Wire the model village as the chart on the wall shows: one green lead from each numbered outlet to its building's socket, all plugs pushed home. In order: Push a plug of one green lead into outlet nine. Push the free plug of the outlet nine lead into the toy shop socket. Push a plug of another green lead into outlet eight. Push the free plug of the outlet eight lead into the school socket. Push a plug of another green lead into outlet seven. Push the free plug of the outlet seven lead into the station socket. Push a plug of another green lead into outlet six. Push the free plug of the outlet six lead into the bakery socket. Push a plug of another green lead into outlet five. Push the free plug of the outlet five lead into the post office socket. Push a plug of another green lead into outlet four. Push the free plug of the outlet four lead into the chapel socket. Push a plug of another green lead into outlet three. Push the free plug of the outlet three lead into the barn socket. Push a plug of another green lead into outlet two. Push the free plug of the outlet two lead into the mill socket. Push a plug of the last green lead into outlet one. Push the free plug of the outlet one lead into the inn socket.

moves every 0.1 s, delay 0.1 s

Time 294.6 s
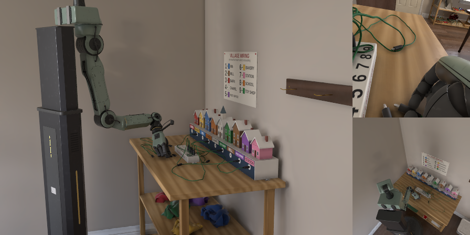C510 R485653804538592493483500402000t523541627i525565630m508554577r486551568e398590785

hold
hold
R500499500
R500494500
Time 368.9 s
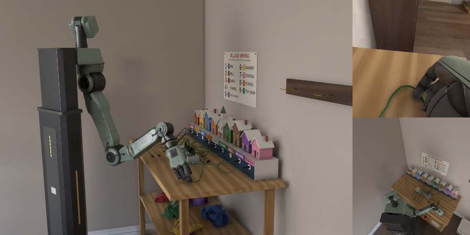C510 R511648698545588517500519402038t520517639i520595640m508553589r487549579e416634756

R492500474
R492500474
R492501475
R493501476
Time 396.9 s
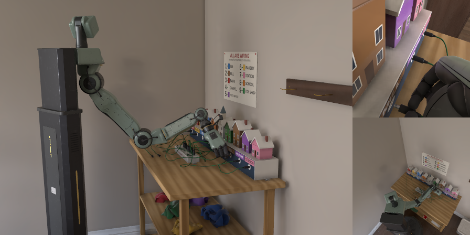C510 R562641761531592525524517404000t522542629i525566632m508554575r487552567e452616775

R504499501
R504499501
R503499501t502511495m500500501r500500501
Rt503513494i503487492
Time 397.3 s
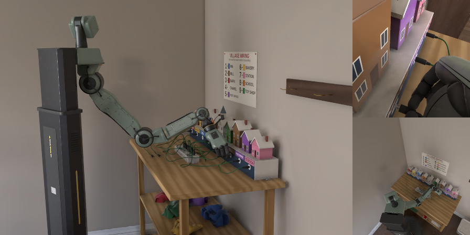C510 R563641761531592524524517404000t521542629i525566632m508554575r487552567e453615775

R502500501t503515493i503485491
Rt503517491i504483489
Rt503518490i504481488
Rt504520489i504479486
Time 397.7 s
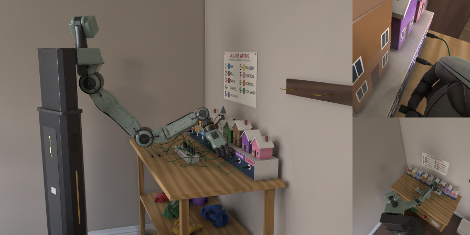C510 R563641761531592524524517404000t521543629i525566632m508554576r487552568e453615775

hold
R502499502
hold
R504498503
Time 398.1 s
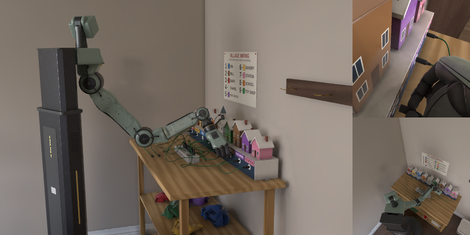C510 R563641762531592524524517404000t521543629i525566632m508554576r487552568e453615775

R506498504
R508497505
R510497505
R511497506
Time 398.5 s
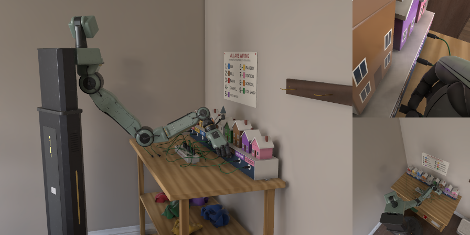C510 R564641762531592524523517404000t520543629i525566632m508554576r487552568e455613776

R510498506
R509497506
hold
hold
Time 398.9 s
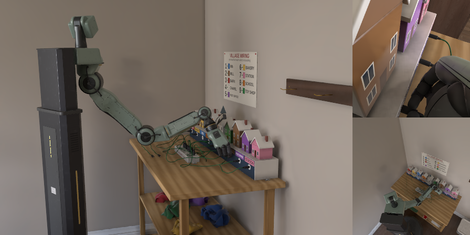C510 R565641762531592524523517404000t519544628i525566632m508554576r487552568e456613776

hold
R503498504t506517491i504482488m500500501r500500501
R499498502t505504496i501497494m500499506r500498505
R499498502t504491499i498514498m500500507r500497508
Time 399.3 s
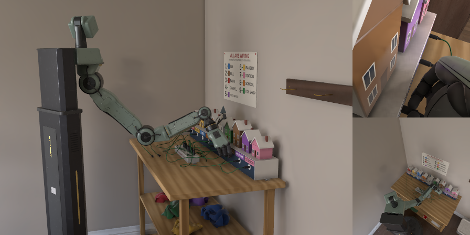C510 R565641762532592524523517404000t519543628i524566632m508554576r487552568e455613776

Rt503485501i498520499m500497508r500499507
R499498501t501482503i497520500m500500504r500499507
Ri499509500m500500506r500499505
R499499499t500496500m500501505
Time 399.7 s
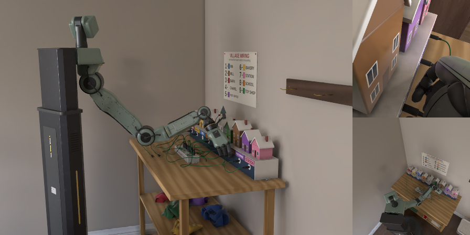C510 R565640763532592524524517404023t522528629i522587631m508552585r487549578e455613776

R497495498i500498500
R493487497
R490480495
R488474494
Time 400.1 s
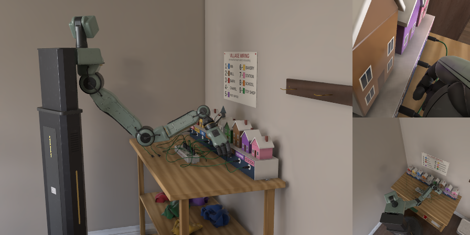C510 R563636762532592524524517404024t522526629i522586630m508553590r487548580e454614775

R487472494
R491478496
R495488498
R498495500
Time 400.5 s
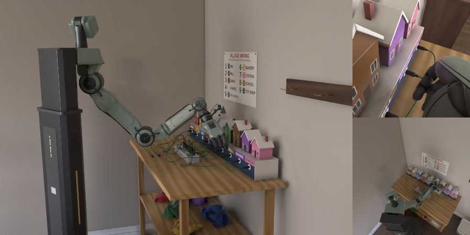C510 R559626760532592524524517404024t522526629i522586630m508553590r487548580e455613774

R500499500
hold
hold
hold
R500497500
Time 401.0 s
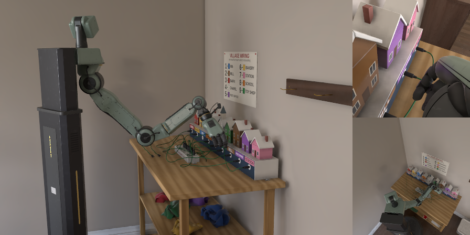C510 R558625760531592524524517404024t522526629i522586630m508553590r487548580e455613774

R500493500e500494500
R500489500e500489500
R499485500e499484500
R499481500e500480500
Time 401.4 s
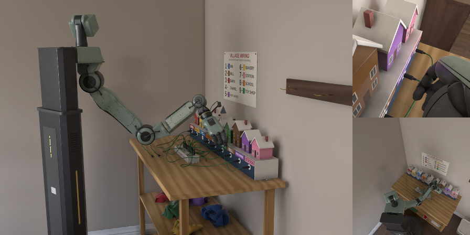C510 R558622760531592524524517404024t522526629i522586630m508553590r487548580e455609774

R500476500e501478500
R500473500e503477500
R500475500e502478500
R500479500e501479500
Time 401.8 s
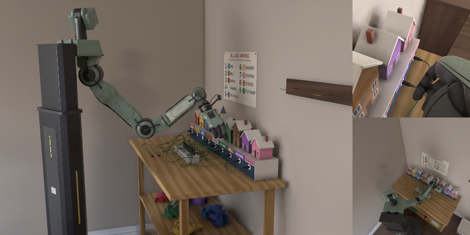C510 R558611760532592524524517404024t522526629i522586630m508553590r487548580e456599774

R500480501e500480500
R500481501e500480500
R500480500e500480500
R500481500e500480500
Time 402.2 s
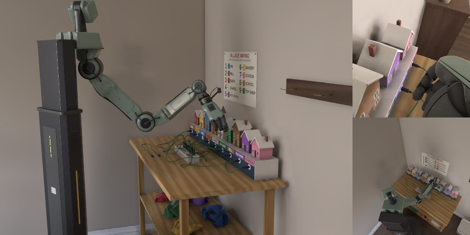C510 R558602760531592524524517404024t522526629i522586630m508553590r487548580e456590774

R500480500e500480500
R499480500e500480500
R500479500e500480500
R500480500e500480500
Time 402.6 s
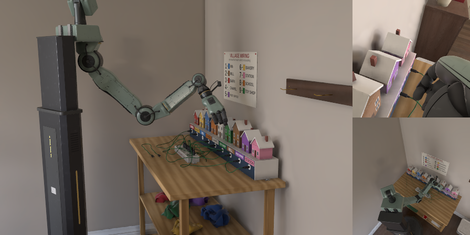C510 R558593760531592524524517404024t522526629i522586630m508553590r487548580e456581774

R500479500e500480500
R500480500e500480500
R500480500e500480500
R500481500e499481500
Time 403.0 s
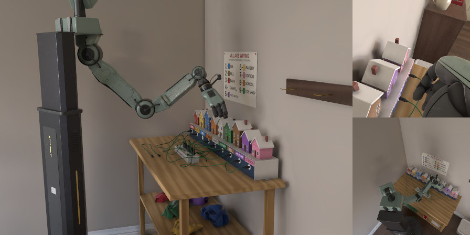C510 R558584760531592524524517404024t522526629i522586630m508553590r487548580e456572774

R500481500e499481500
R499481500e499481500
R499480500e500480500
R500479500e500480500
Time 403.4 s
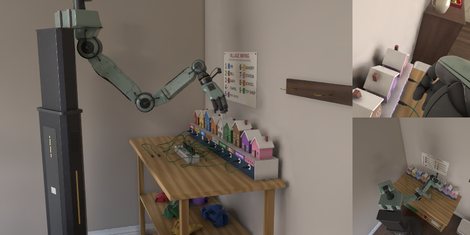C510 R558575760531592524524517404024t522526629i522586630m508553590r487548580e456563774

R500480500e500480500
R500480500e500480500
R500480500e500480500
R500482500e499481500
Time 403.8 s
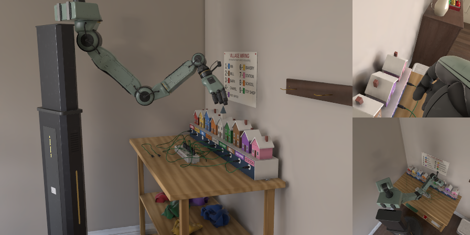C510 R558566760532592524524517404024t522526629i522586630m508553590r487548580e456554774

R500486500e498482500
R500490501e498487500
Re499494500
R500499500
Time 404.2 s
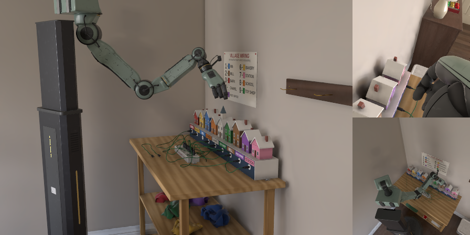C510 R558561760531592524524517404024t522526629i522586630m508553590r487548580e455549774

hold
hold
R499499500
R497501501
R494504503
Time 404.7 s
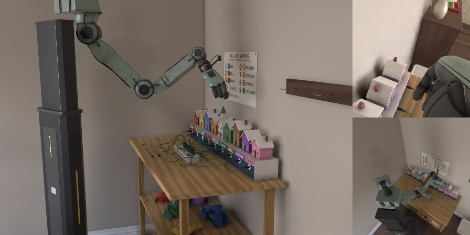C510 R558561760532592524524517404024t522526629i522586630m508553590r487548580e455549775

R485509507499500500500
R475516511499501500500
R464524516499502500500
R455530519498503499500
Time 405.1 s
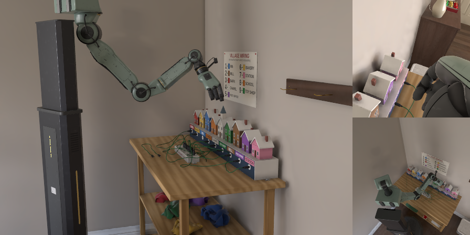C510 R550567764532592523523516404024t522526629i522586630m508553590r487548580e445557777

R451532521498503499500
R451533521498503500500
R452533521498503500500
R452533521498503500500
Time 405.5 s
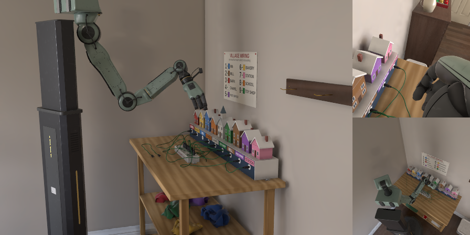C510 R529581773534592518519513403024t522526629i522586630m508553590r487548580e423569781

R451534521498503500500
R451534522498504500500
R451533522498504500500
R452533521497504500500
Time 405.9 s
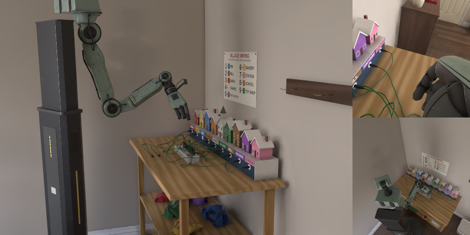C510 R507595782536592513513509401024t522526629i522586630m508553590r487548580e400575780

R452534521498504500500
R452534521498503500500
R452534521498503500500
R451534521498503500500
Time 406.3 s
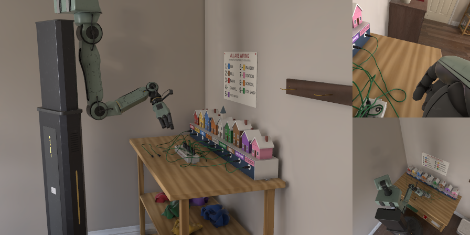C510 R486610792538592507508504400024t522526629i522586630m508553590r487548580e384577774

R451534521498503501500
R452534522499503501500
R453535522499503501500
R455536520499502501500
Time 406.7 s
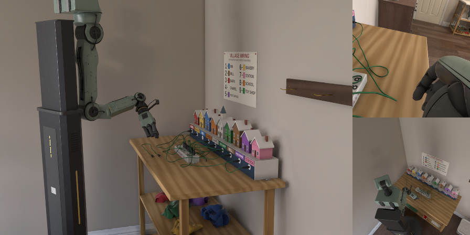C510 R465625801539592502502501400024t522526629i522586630m508553590r487548580e379576768

R463536516500501501500
R474535511500501501500
R487526506
R496514502
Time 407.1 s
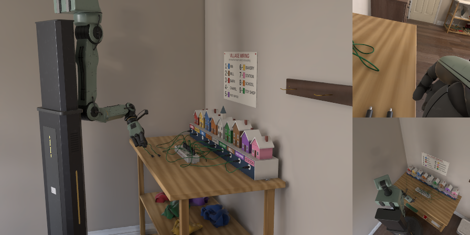C510 R451640807540591499500499400024t522526629i522586630m508553590r487548580e380576766

R499506501501500502500
hold
R500500500
hold
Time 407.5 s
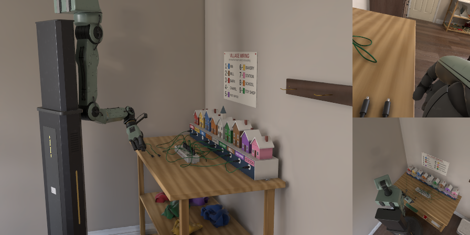C510 R450642808539592499500499400024t522526629i522586630m508553590r487548580e380576766

R501500500
R504502500500504499500
R508503500500508498500
R513504499500512497500
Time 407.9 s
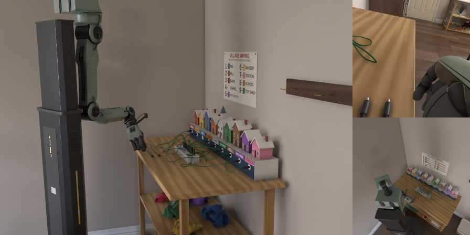C510 R451643807540592498496500400024t522526629i522586630m508553590r487548580e381577769

R516506499499515496500
R518507499499517495500
R517509499499516496500
R513514499500510498500
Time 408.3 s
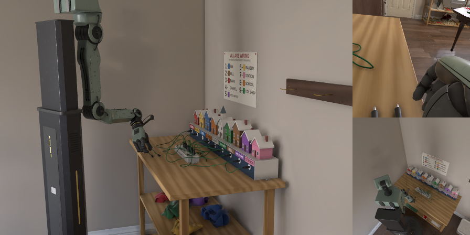C510 R459646806544589487473500404024t522526629i522586630m508553590r487548580e388577779

R509517499
R504514499
R501508500
hold
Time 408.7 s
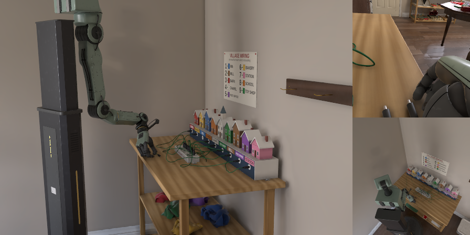C510 R462652806544588485467500405024t522526629i522586630m508553590r487548580e391576782

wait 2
R500501500t500502500i500498500
R500502500t500505500i501495500
Rt500508500i501492500
Rt500511500i501490500
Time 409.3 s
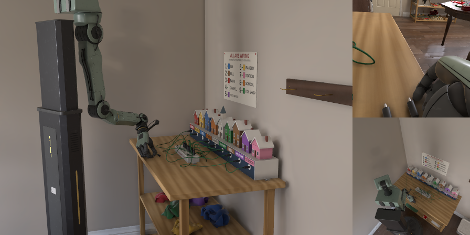C510 R462652806544588485468500405020t523529629i523582630m508553590r487548580e391576782

Ri500495500
Rt499506500i500495500
Rt499498499i500497499
Rt500503497i502489496m500500497r500501497
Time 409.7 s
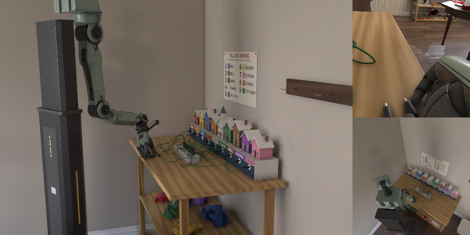C510 R462652806544589485468501405007t523538629i524575630m508553590r487548580e391576782

Rt501510494i503484492m500499496r500500496
Rt501516493i503483491
Rt501511496i502490496m500500496r500500497
Rt500507498i501493498m500500496r500500497
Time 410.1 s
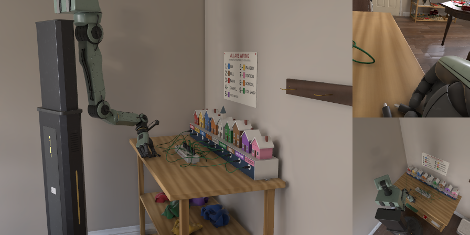C510 R462653806544589485468500405000t523541626i525567627m508552586r487548576e391576782

Rt500502500i501497500m500500496r500500497
Rt500499500i500499500m500500496r500501497
Rm500500496r500501497
Rt500504498i500495498r500501497
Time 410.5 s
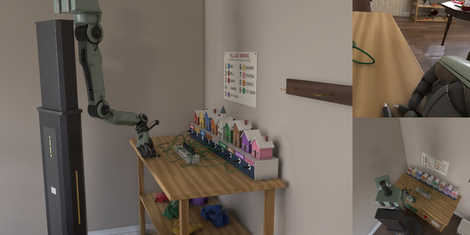C510 R462653806544589485468500405000t523540627i525566629m508552580r487549572e391576782

R500502500t501510496i502491495m500501498r500501498
Rt501513494i502488493m500501498r500501498
Rt502515493i503486492m500501498r500501498
Rt501515493r500501498
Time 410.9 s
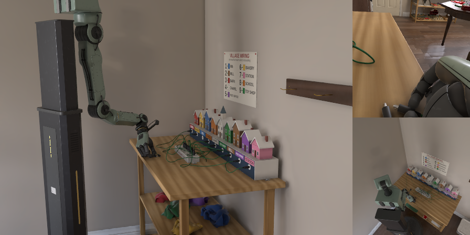C510 R462653806544588485468500405000t523541627i525566629m508553577r487550569e391576782

Rt501518493i503483491
Rr500501499
Rt502517492i504483490
hold
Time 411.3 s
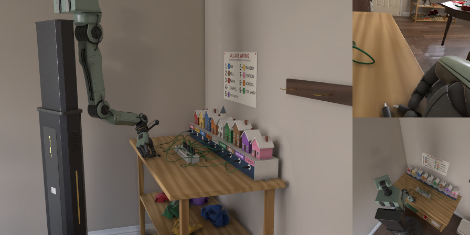C510 R462652806544588485468500405000t523541628i526566630m508554576r487552567e391576782

hold
R500500499
R501495500
R504485502499498500500
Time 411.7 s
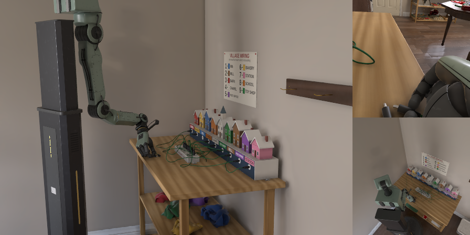C510 R462652806544589485468500405000t523541628i525566630m508554576r487552567e391576782

R507477506498494502500t501514493i503486491m500501499
R512477512496485506500t500510495i502489493m500501498
R518481517493477509500t501512494i503487492m500500499
R520485518491474511500t502514493i503486491
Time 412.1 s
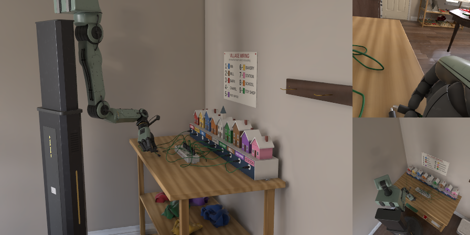C510 R466643810540591488484494401000t523541628i525566630m508554575r487552567e391576783

R519488517490474511500t502515492i504484489
R518490516489474511500t502517491i504482488
R516491516488474511500
R515491516487475510500
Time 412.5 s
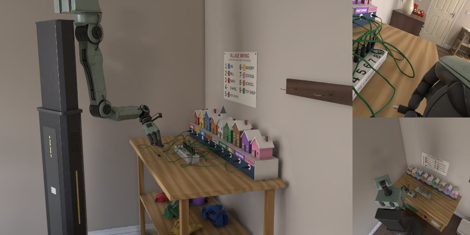C510 R474638817527595487526480406000t523541628i525566630m508554575r487552567e394576786

R515492516486475510500
R515493515485475510500
R514493515484476510500
R513493515483477509500
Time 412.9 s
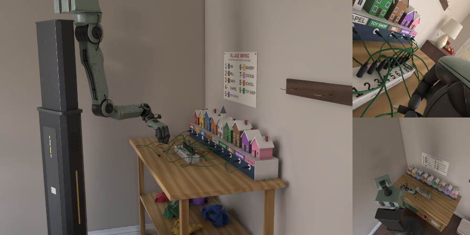C510 R480635823518595474563469429000t523541628i525565630m508554575r487552567e396575790

R513494515483478509500
R513494516482478509500
R513494516481478509500
R513495516480479509500
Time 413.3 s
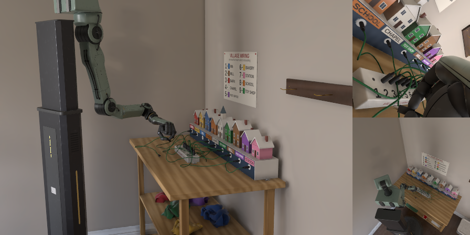C510 R486631829516588454587465464000t523541628i525565630m508554575r487552567e399574795

R513495516479480508500
R513495516479480508500
R513495515478480508500
R515495515478481507500
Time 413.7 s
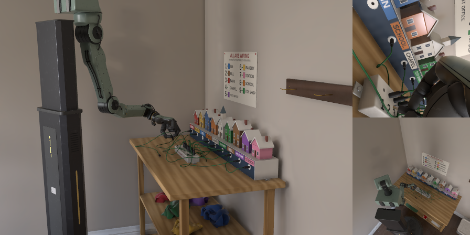C510 R493628835522571434596473503000t523541628i525565630m508554575r487552567e403572801

R517497515478482506500
R522500511477483506500
R524505504478484506500
R520511492487490503500
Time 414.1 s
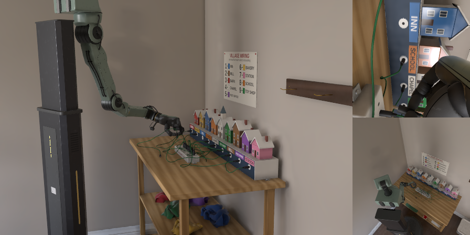C510 R502627840536548420593491536000t523541628i525565630m508554575r487552567e408569807

R514515482
R507512484501499500500t502519490i504481488
R503506491t502518491i504482489
R501502497t501516492i503484490
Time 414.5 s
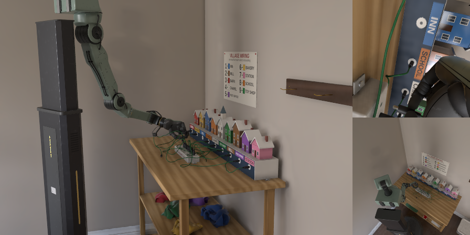C510 R508631835540542419591496542000t523541628i525565631m508554575r487552567e409569805

Rt501513495i502487493m500501499r500501499
Rt501510496i502490495
R500500499
Rt502511495i495490494m500500501r500499501
